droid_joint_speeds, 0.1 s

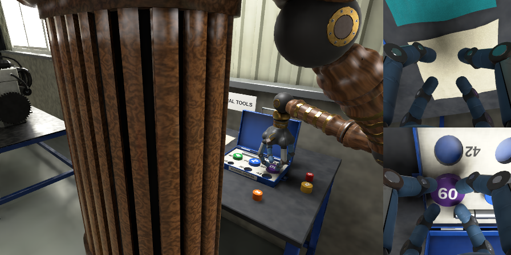R joints 34 51 -93 105 52 -97 22, 568 -21 55, 0 0 -100, 66 75 0, 45, tips 0 -34 176, 31 0 175, 0 31 174, -30 0 174. L joints 79 62 -91 115 64 -100 -20, 560 420 157, 0 0 -100, -58 82 0, 53, tips 0 36 179, 36 0 179, 0 -36 179, -36 0 179. Torso joints 418. Base. Camera -367 -380 579, 69 64 -36, 68 -73 1

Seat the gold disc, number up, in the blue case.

[0.41, 0.02, -0.18, 0.23, 0.01, 0.00, -0.11, 0.69, 0.000, -0.059, 0.026, 0.091, 0.001, 0.036, 0.000, 0.091, 0.034, -0.096, 0.000, 0.035, 0.00, -0.01, -0.02, 0.00, -0.02, 0.01, 0.00, 0.73, 0.000, 0.000, 0.000, 0.000, 0.000, 0.000, 0.000, 0.000, 0.000, 0.000, 0.000, 0.000, 0.011, 0.000, 0.000, 0.00]
